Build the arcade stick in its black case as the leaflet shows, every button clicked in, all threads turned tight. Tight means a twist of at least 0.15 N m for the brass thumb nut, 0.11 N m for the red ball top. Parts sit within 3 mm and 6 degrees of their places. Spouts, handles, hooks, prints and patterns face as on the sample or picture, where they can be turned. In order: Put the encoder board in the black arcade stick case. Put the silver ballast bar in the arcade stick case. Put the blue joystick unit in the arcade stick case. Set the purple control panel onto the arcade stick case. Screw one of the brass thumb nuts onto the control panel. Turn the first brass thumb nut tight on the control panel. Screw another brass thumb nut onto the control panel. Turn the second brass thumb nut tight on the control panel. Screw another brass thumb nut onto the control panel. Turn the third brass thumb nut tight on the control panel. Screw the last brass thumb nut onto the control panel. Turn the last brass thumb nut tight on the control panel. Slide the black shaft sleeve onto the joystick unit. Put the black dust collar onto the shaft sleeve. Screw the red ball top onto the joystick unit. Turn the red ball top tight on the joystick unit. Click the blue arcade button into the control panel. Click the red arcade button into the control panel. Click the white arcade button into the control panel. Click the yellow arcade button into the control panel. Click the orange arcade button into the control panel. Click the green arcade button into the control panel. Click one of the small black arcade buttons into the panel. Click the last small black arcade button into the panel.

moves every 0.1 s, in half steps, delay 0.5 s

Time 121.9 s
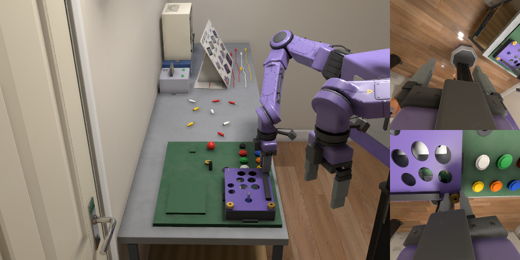C529 R557728583500600500511500599024e581636654 L565650445500600500469500595094e645582422

hold
hold
hold
hold
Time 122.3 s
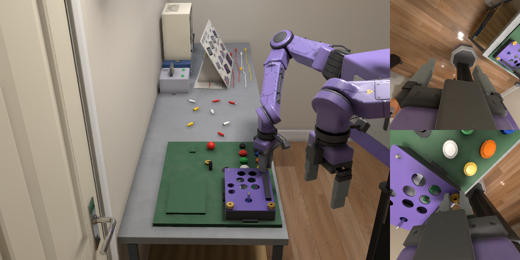C529 R557728583500600500576500565024e581636654 L565650445500600500469500595094e645582422

R498500499500452500510
R498500499500404500508
R498500499500366500500
R500502500500352500500
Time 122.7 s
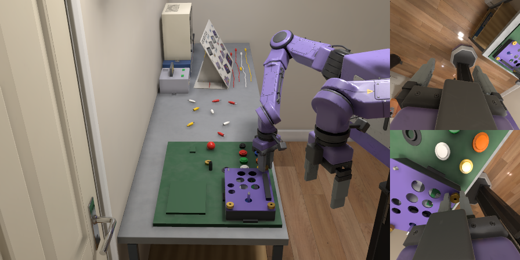C529 R557728583500600500580500560024e581636654 L565650445500600500469500595094e645582422

R500500500500348500500
R502500501500346500500
R500500500500346500500
R500500500500346500500
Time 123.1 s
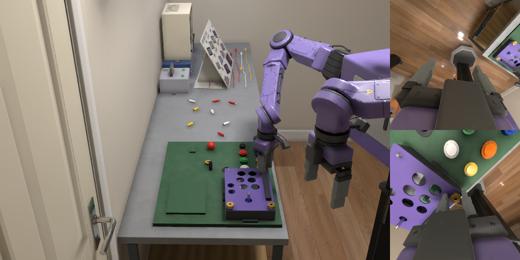C529 R557728583500600500542500591032e581636654 L565650445500600500469500595094e645582422

R500500500501346498500
R500500500501346498500
R500500500501346498500e503502500
R500500500500346500500
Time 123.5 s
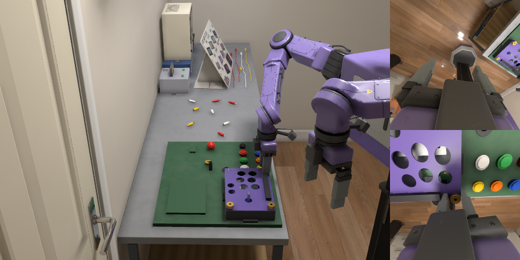C529 R557728583500600500459500591032e581636654 L565650445500600500469500595094e645582422

R500500500500346500500
R500500500500346500500
R500500500500346500500
R500500500500346500500
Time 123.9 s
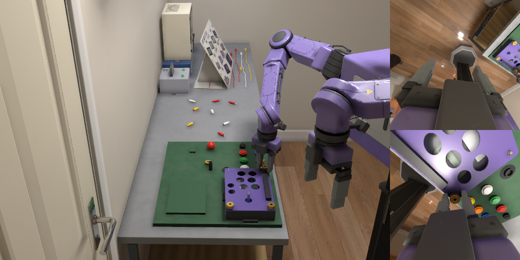C529 R557728583500600500408500539032e581636654 L565650445500600500469500595094e645582422

R500500500500346500500
R500500500500346500500
R500500500500344500500
R500500500501344498500
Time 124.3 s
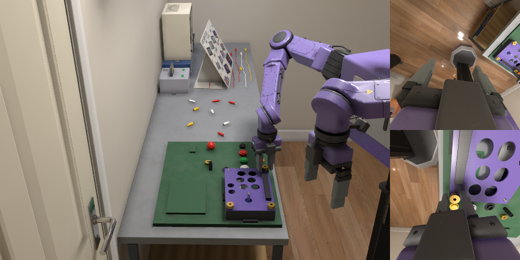C529 R557729583500600500415500447032e581636654 L565650445500600500469500595094e645582422

R502500501501346498500
R500500500500346500500
R500498500500346500500
R500498500500354500500
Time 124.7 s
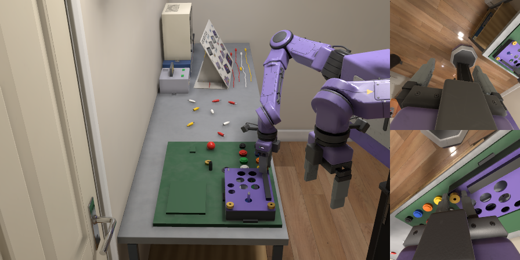C529 R557729583500600500474500403032e581636654 L565650445500600500469500595094e645582422

R502500501500392500500
hold
R500500500
hold
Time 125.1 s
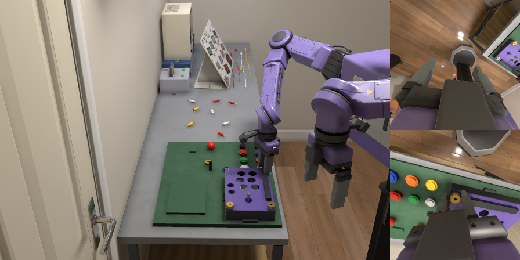C529 R557729583500600500556500417032e581636654 L565650445500600500469500595094e645582422

hold
hold
R500500500500548500468
R501500498500596500500
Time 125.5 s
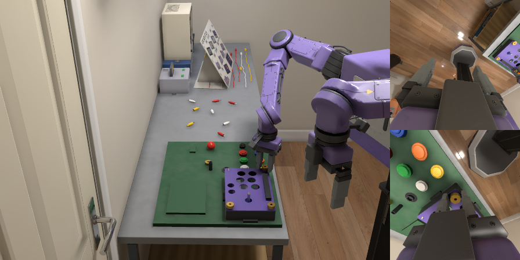C529 R557729583500600500588500452032e581636654 L565650445500600500469500595094e645582422

R500500500500632500500
R500500500500646500500
R500500500500652500500
R500500500500654500500
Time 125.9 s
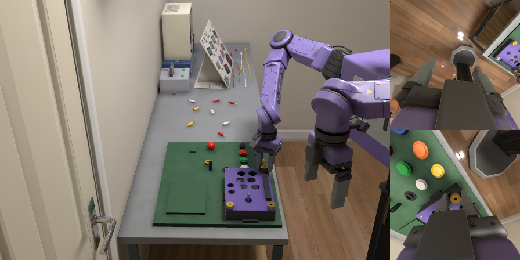C529 R557728583500600500585500448023e581636654 L565650445500600500469500595094e645582422

R500500500500654500500
R500500500500654500500
R500500500500654500500
R500500500500654500500
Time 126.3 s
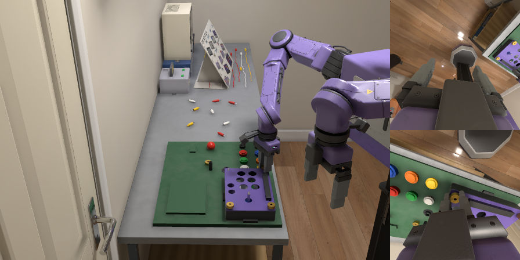C529 R557728583500600500526500403022e581635654 L565650445500600500469500595094e645582422

R498500499500654500500
R498500499502656501500
R498500499502656501500
R498500499502654501500e503502500
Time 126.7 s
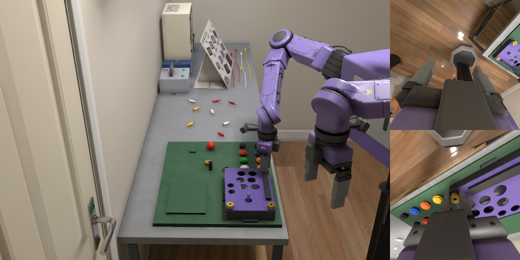C529 R557729583500600500444500417022e581635654 L565650445500600500469500595094e645582422

R498500499500654500500
R498500499500654500500
R498500499502654501500
R498500499502654501500
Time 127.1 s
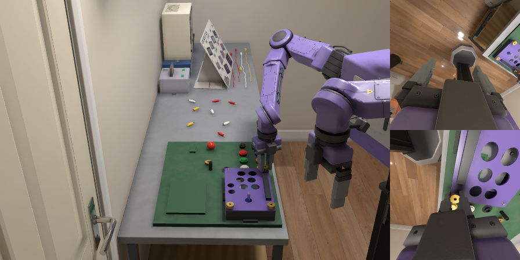C529 R557729583500600500401500489022e580635654 L565650445500600500469500595094e645582422

R498500499502654501500
R498500499500656503500
R498500499500656503500
R498500499502654501500
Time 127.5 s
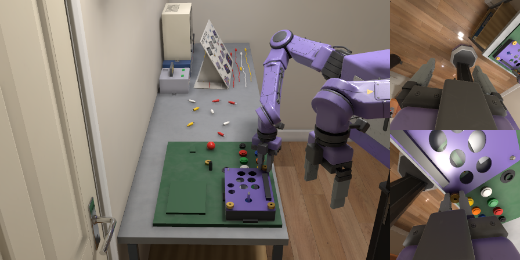C529 R557729583500600500426500567022e581636654 L565650445500600500469500595094e645582422

R498500499502654501500
R498500499502646501500
R498500499502608501500
hold
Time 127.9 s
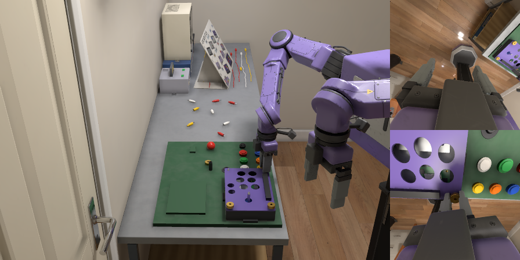C529 R557729583500600500503500600022e581636654 L565650445500600500469500595094e645582422

hold
R498500499500508500500
hold
hold
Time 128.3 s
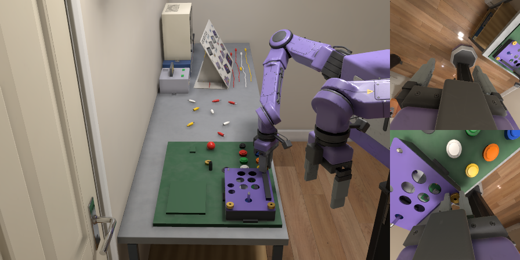C529 R557729583500600500573500568022e580635654 L565650445500600500469500595094e645582422

R498500499500452500510
R498500499500402500500
R498500499500364500500
R500500500500350500500e507504501
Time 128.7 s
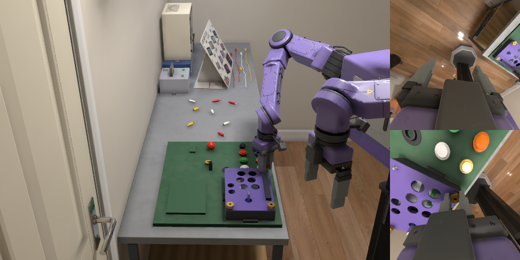C529 R557729583500600500580500560022e580635653 L565650445500600500469500595094e645582422

R502500501500346500500
R502500501500344500500
R502500501500344500500
R500500500501344498500
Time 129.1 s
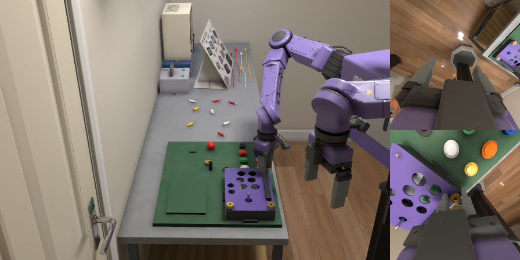C529 R557729583500600500541500591032e580635653 L565650445500600500469500595094e645582422

R500500500501344498500
R500500500501342498500
R500500500500342500500
R500500500500342500500e507502501
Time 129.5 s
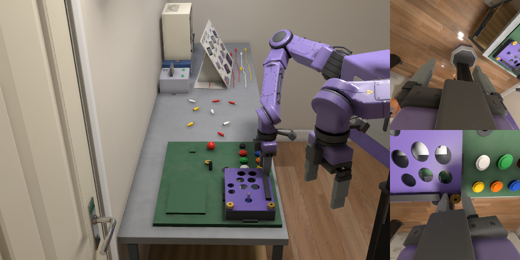C529 R557729583500600500468500595032e581636654 L565650445500600500469500595094e645583422

R500500500500344500500
R500500500500344500500
R500498500500344500500
R500500500501344498500
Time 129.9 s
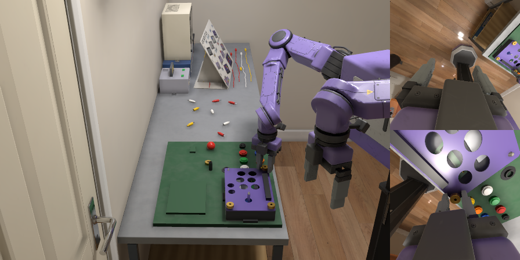C529 R557729583500600500403500526032e580635653 L565650445500600500469500595094e645583422

R500500500501344498500
R500500500500344500500e502502501
R500500500500342500500
R500500500500342500500
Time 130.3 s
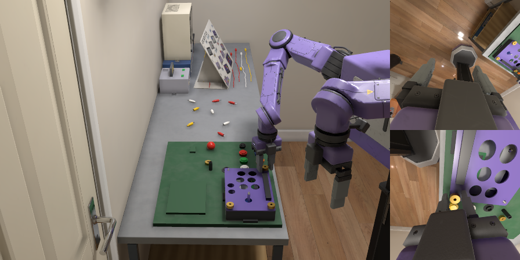C529 R557729583500600500412500452032e581635654 L565650445500600500469500595094e645583422

R500500500500342500500
R500500500500352500500
R500500500500392500500
hold
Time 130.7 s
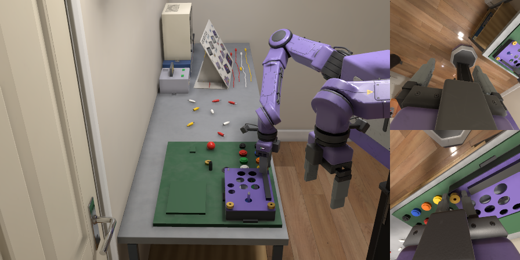C529 R557729583500600500480500402032e580635653 L565650445500600500469500595094e645583422

R500498500500474500500
hold
hold
hold
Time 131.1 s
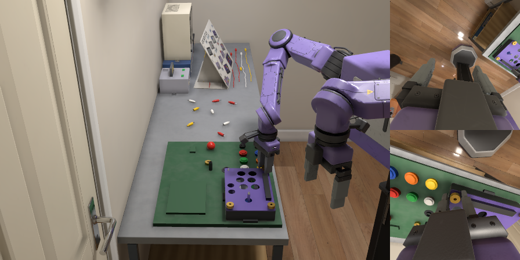C529 R557729583499600500557501417032e580635653 L565650445500600500469500595094e645583422

hold
R500500500500548500468
R500500500500598500500
R500500500500636500500
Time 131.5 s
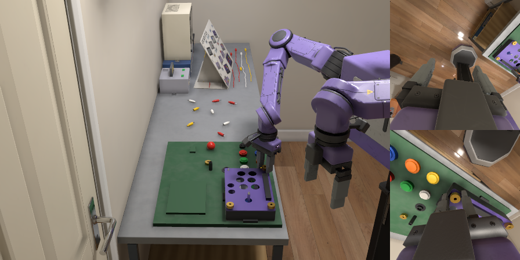C529 R557729583499600500566500425032e580635654 L565650445500600500469500595094e645583422

R500500500500650500500
R500500500500654500500
R501500498500656500500
R501500498500656500500
R501500498500656500500e502504504
